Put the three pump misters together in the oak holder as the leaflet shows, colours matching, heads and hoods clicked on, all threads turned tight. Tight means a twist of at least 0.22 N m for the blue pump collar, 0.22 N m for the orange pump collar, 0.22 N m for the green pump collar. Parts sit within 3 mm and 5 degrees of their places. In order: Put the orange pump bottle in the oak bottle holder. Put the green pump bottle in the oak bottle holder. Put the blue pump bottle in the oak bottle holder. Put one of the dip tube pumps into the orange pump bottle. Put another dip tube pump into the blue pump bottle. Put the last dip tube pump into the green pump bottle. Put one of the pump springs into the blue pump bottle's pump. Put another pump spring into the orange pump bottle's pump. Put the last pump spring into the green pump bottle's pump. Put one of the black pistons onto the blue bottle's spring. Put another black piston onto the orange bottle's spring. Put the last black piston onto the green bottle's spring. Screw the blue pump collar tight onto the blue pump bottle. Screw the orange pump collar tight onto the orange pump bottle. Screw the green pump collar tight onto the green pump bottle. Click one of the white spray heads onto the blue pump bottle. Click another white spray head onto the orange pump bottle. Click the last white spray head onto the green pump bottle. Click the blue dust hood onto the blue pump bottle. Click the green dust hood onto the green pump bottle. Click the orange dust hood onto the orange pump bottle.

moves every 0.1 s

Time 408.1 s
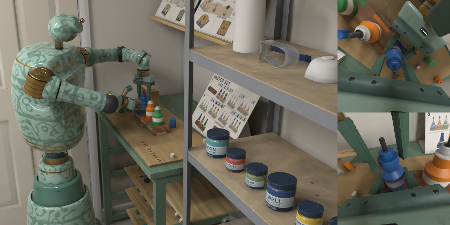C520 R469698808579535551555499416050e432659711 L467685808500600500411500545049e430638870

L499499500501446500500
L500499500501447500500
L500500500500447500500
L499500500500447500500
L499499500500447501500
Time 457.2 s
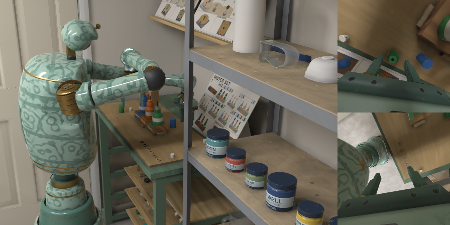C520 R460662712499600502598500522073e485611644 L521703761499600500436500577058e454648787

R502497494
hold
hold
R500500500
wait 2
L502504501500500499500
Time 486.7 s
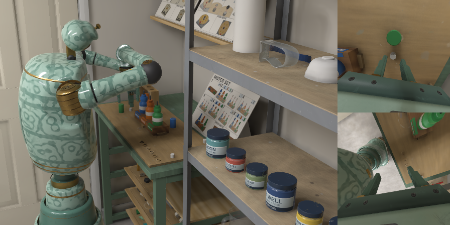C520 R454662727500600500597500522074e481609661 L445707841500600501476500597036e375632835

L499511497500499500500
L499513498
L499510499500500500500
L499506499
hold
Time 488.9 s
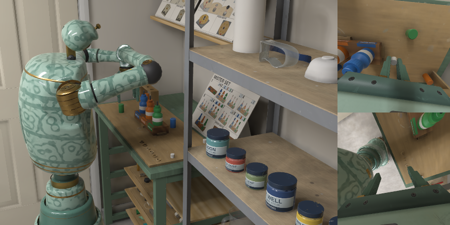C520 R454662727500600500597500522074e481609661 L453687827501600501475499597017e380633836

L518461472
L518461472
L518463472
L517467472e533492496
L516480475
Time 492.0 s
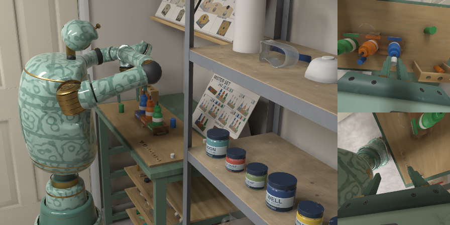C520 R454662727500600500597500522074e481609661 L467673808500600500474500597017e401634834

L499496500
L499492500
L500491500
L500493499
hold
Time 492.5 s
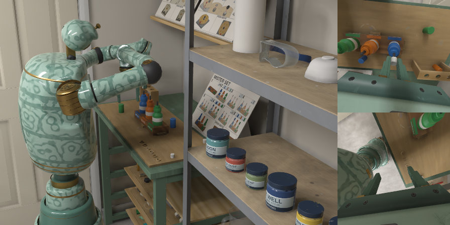C520 R454662727500600500597500522074e481609661 L467669808500600500474500597017e402632834

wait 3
L499500500
L499502500
L500504500
L500504500
L499504500
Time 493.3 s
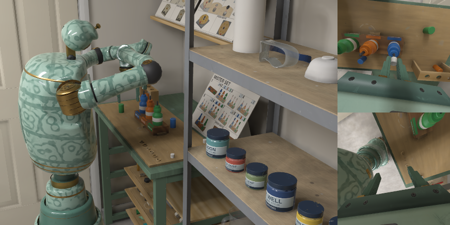C520 R454662727500600500597500522074e481609661 L467671809500600500474500597017e402633834

L499505499
L500505499
L500505500
L500504500
L499505500
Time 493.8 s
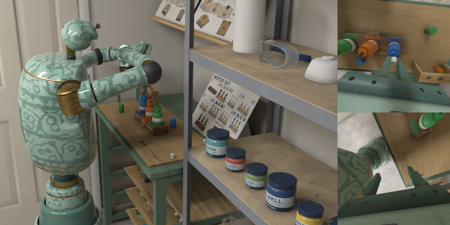C520 R454662727500600500597500522074e481609661 L467673808500600500474500597017e401634834

L499507500
L500507500499500500500
L500506500
L499506500
hold
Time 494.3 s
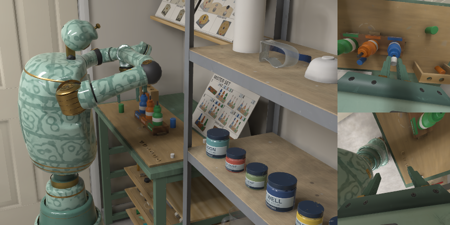C520 R454662727500600500597500522074e481609661 L467674808500600500474501597017e401634834

hold
L499499500
L499493500
L499489500
L499488499
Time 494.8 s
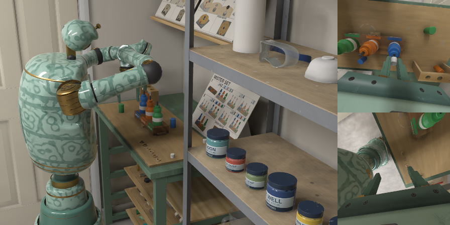C520 R454662727500600500597500522074e481609661 L467672809500600499474501597017e401633834

L500492500
L500497500
hold
hold
L500500500502501494500
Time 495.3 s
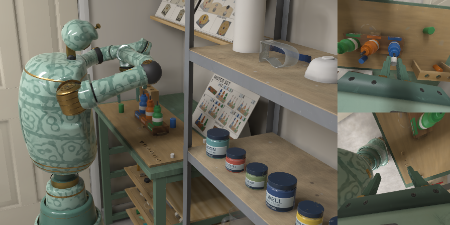C520 R454662727500600500597500522074e481609661 L467670808501600500475500597017e401633834

L500501500504501489500
L499500500503500488500
L500500500502500490500
L500500500501500494500
hold
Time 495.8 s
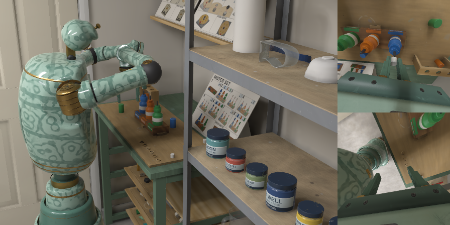C520 R454662727500600500597500522074e481609661 L467670809518598505475500597017e394633835

hold
hold
L500501500
L500503500
L499504500
L499504500
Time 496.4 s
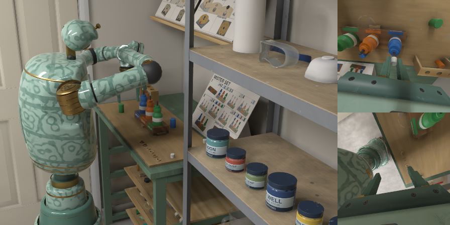C520 R454662727500600500597500522074e481609661 L467672809517598505475500597017e393634835

L499504499
L500504499
L500504500
L500504500
L499506500
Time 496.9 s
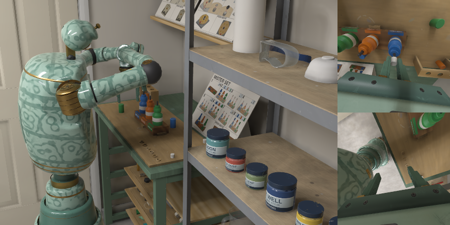C520 R454662727500600500597500522074e481609661 L467673809518598505475500597017e393634835

L500500500
hold
hold
hold
hold
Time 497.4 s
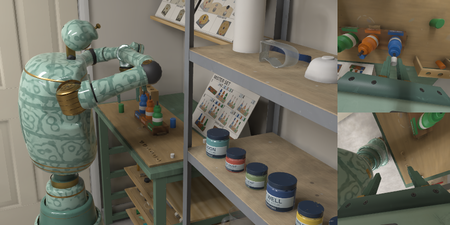C520 R454662727500600500597500522074e481609661 L467673809517598505475500597017e393634835

hold
L499500500
L499501500
L499503499
L500505499
L500506500
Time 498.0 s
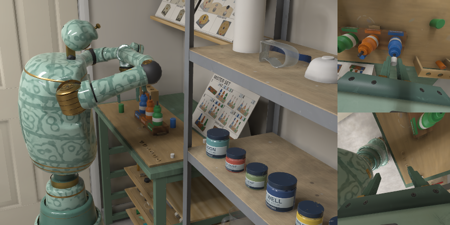C520 R454662727500600500597500522074e481609661 L467673809518598505475500597017e393634835

L499507500
L499508501
L499509501
L500507500
hold
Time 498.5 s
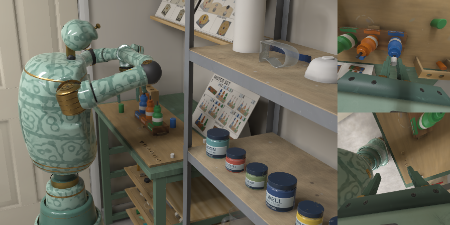C520 R454662727500600500597500522074e481609661 L467675809518598505475500597017e392635835

L499506500
hold
hold
L500501500
L500496500500500501513
L500496501
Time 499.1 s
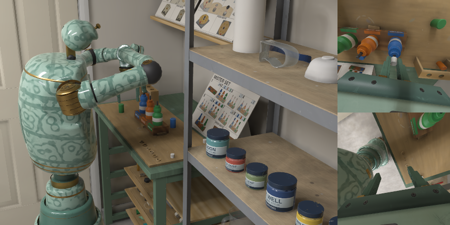C520 R454662727500600500597500522074e481609661 L467675809518598505475500597022e393635835

L499497500
hold
hold
hold
L500491500
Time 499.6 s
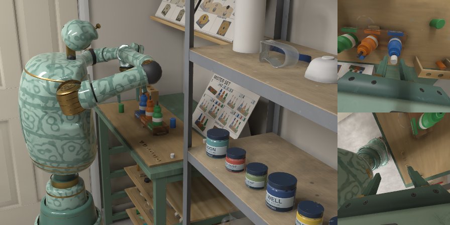C520 R454662727500600500597500522074e481609661 L467674809517598505475500597030e393634835

L500482500
L500473500500500501500
L500467500
L500473499
L499483499
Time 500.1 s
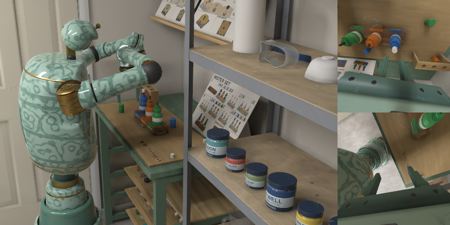C520 R454662727500600500597500522074e481609661 L467660809517598505475500597030e396631835

L499492500
hold
L500500500
hold
B500500499
B500500491
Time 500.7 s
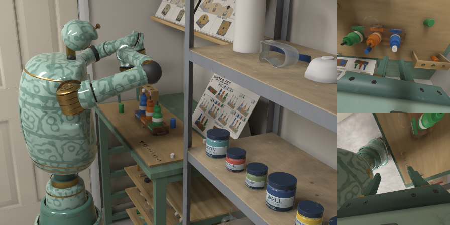C520 R454662727500600500598500522074e481609661 L467658809517598504475500597030e397630835

B500499476
B499498460
B499498447
B499497439
B499497436
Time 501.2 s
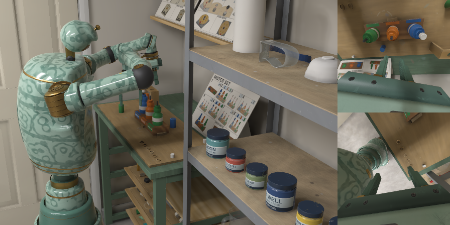C520 R458662711500600500600500504074e474609644 L487659789517598501494500600030e419630829

B500498437
B500498443
B499498455
B499498470
B500499486
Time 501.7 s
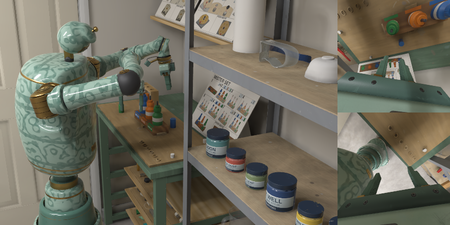C520 R460662697500600500599500487074e463609626 L501658768517598499510500599030e444630818

hold
hold
hold
hold
hold
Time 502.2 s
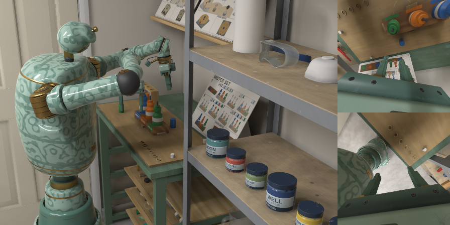C520 R460662697500600500599500487074e462609626 L501658768517598498511500599030e444630818

hold
R496500494 L500503494500496500506
R492500485 L500507486500490501500
R486499473 L500513474500483502500
R481499463 L500519465500477502500
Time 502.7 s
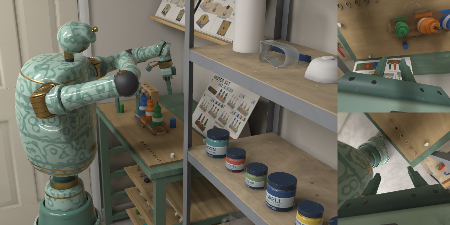C520 R455662688500600500599500487074e461608619 L501663760515599501491500600036e449631815

R478500457e491499458 L500522459500472503500
R476500456e489500458 L500523457500470503500
R479500461e487500463 L500524456499470503500
R482499468 L500524456498470502500
R487500478 L500524456498470502500
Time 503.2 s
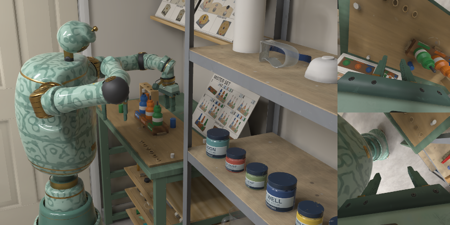C520 R444662668501600500599499487074e455608598 L502677736508599506438500579036e466632799

R493500487 L500524456498470502500
R497500494 L501524456498470501500
L501524455497470501500
L501524455497469501500
L501524455497469501500
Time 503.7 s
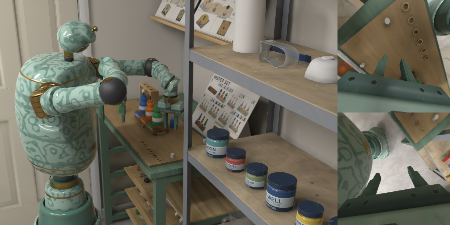C520 R443662666500600500599500487074e453608595 L503691711501600505405499532036e478635779

L501524455496470500500
L502524457496472499500
L501523463497476499500
L501521472497481500500
L501517483498489500500
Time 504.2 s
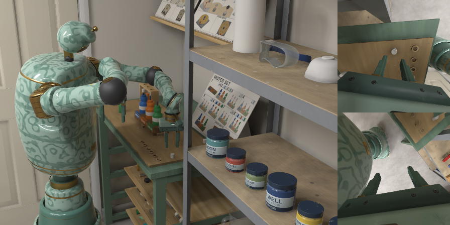C520 R443662666500600500599500487074e453608595 L503703691499600501401499487036e482641760

L500512492498495499500
L500506498
hold
L500499500500500500500
hold
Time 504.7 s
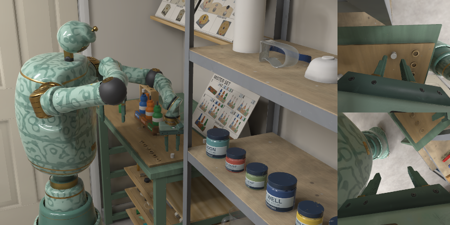C520 R443662666500600500599500487074e453608595 L503706690500600500401500484036e482643759

L500500500
L500503499
L501507497
L501511497
L500513498
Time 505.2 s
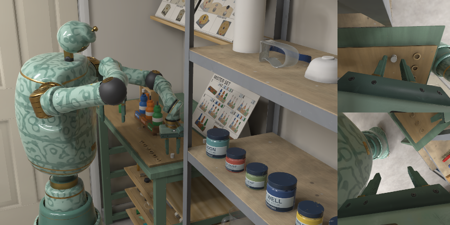C520 R443662666500600500599500487074e453608595 L504710689500600500401500485036e482645757

L499511500
L499507500
hold
L500500500
L500499500500500500475
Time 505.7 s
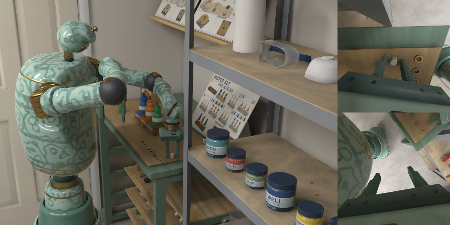C520 R443662666500600500599500487074e453608595 L504713689500600500401500485036e481647757

hold
hold
L499500500
hold
L499500501500500500493
hold
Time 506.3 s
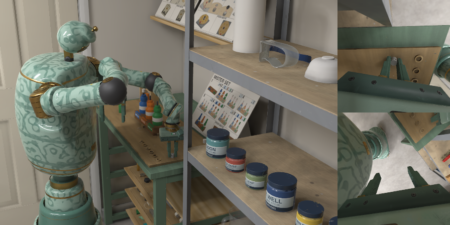C520 R443662666500600500599500487074e453608595 L504713689500600500401500485017e481647757

L500499500
hold
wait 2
L499492500
L499483502
L497471509
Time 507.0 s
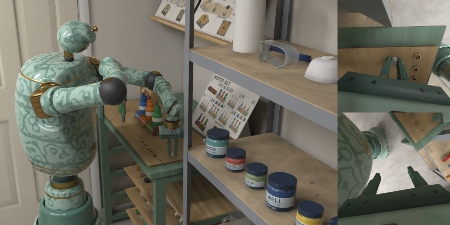C520 R443662666500600500599500487074e453608595 L504709689500600500401500485017e482645758

L494462518
L491464531
L488470541
L487475546
L486479548
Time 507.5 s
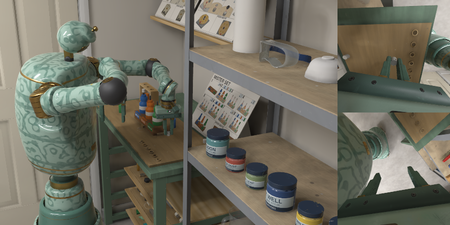C520 R443662666500600500599500487074e453608595 L499691707501600499401501485017e479633777

L485480549
L485480549e477491543
L486480549
L486480549
L486480549
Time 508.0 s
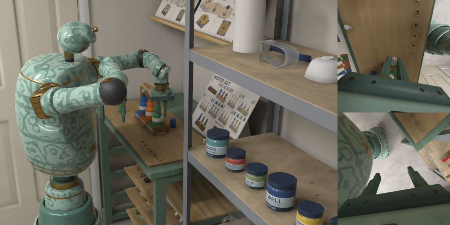C520 R443662666500600500599500487074e453608595 L491680734501600500401501485017e464628801

L486480549
L486480548500499501500
L486480548
L486480549
L486480549
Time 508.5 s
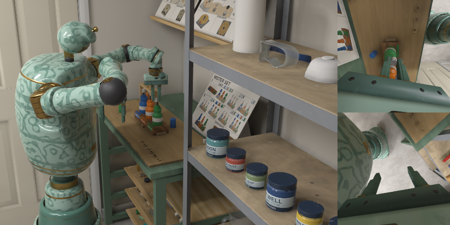C520 R443662666500600500599500487074e453608595 L484669761501600499401501484017e441626819

L486483549
L487488548
L489499541
L492509531
L495513518
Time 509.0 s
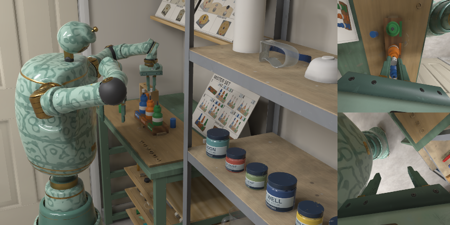C520 R443662666500600500599500487074e453608595 L477666784500600500401500484017e421629827

L498511507
L499506502
hold
hold
hold
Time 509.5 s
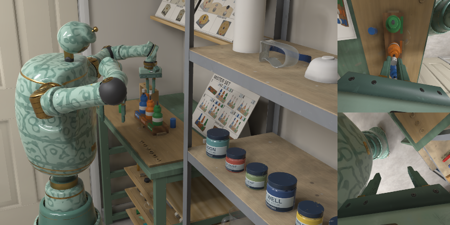C520 R443662666500600500599500487074e453608595 L476669786500600500401500484017e419629827

L500500500497501500500
L499500500492501499500
L498501501489500498500
R499499500 L498502501492499498500
L499503501
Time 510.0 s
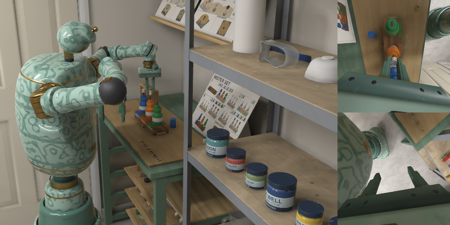C520 R443662666500600500599500487074e453608595 L476670786502599488401500484017e413630828

L500504500
L500505499
L499505500
L499504500
L500499500
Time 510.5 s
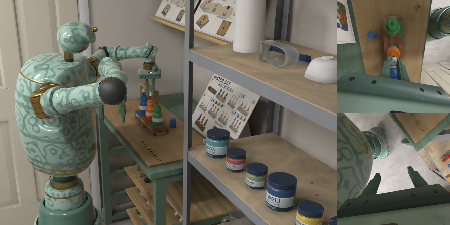C520 R443662666500600500599500487074e453608595 L476672786502599488401500484017e413630828

L500499500
hold
hold
hold
hold
L499498499
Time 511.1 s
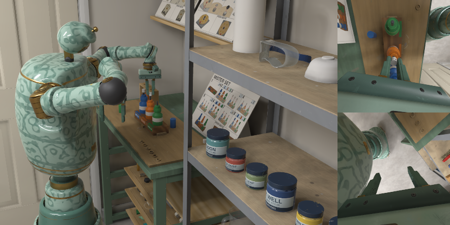C520 R443662666500600500599500487074e453608595 L476672786502599488401500484017e413630828

L499495499
L500494500
L500496501
L500498500
hold
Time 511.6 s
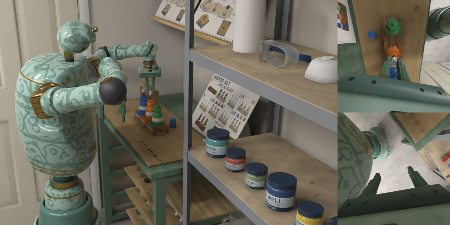C520 R443662666500600500599500487074e453608595 L476670786502599488401500484017e413630828

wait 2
L499500500
hold
L498502500
L499504500500501500500
L500505500
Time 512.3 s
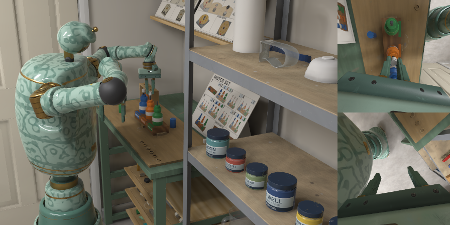C520 R443662666500600500599500487074e453608595 L476671786502599488401500485017e413630828

L500505500
L499504500
L499505500
L500499500
hold
